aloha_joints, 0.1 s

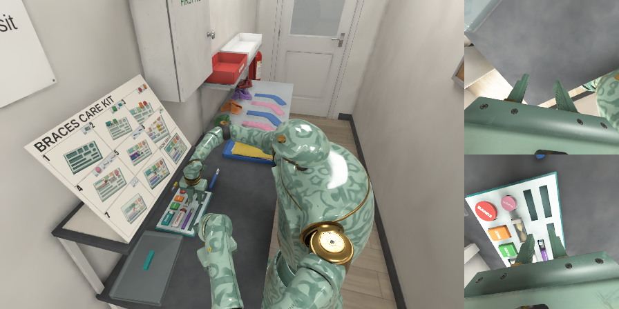R joints 98 45 -87 110 -131 109 -43, 506 -194 49, 0 0 -100, -95 31 0, 30. L joints 99 47 -73 130 140 -126 66, 409 170 124, -2 -2 -100, -88 -47 2, 50. Torso joints 192. Base. Camera 400 583 887, -6 -80 -60, -100 7 0
[1.722, 0.813, -1.277, 2.269, 2.441, -2.205, 1.153, 0.46, 1.712, 0.787, -1.510, 1.913, -2.278, 1.907, -0.747, 0.28, 0.192, 0.000, 0.000, 0.000]

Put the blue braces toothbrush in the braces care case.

[1.723, 0.812, -1.278, 2.269, 2.441, -2.206, 1.155, 0.46, 1.709, 0.914, -1.515, 1.996, -2.267, 1.898, -0.784, 0.28, 0.192, 0.000, 0.000, 0.000]
